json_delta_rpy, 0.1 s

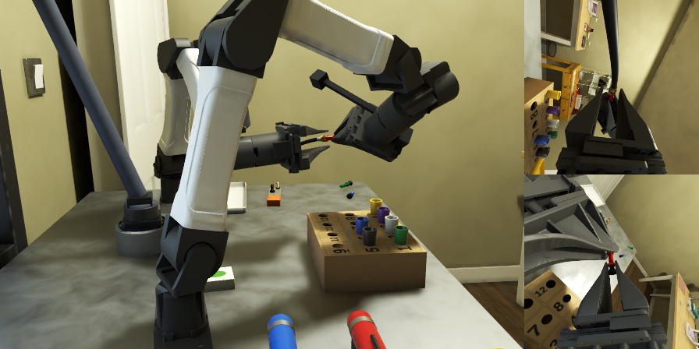R 367 -37 194, -6 87 -49, 51 45 74, 13. L 348 -9 185, 100 -1 7, -7 9 99, 27. Camera 65 -876 340, 18 95 -24, 98 -19 -3

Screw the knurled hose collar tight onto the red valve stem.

{"right": {"grip": 0.03}, "left": {"rotation": {"roll": -0.2, "pitch": 0.0, "yaw": 0.0}}}
